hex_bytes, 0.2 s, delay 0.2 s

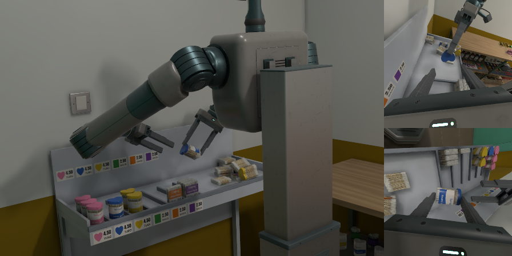R -20 453 1918, -58 80 -13, -77 -59 -25, 79. L -138 430 1860, 77 53 36, 59 -39 -70, 81. Base. Camera 630, -1 19 98, 100 5 0

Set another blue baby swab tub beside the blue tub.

80080080080080080067E8008008008008008005D7800800800
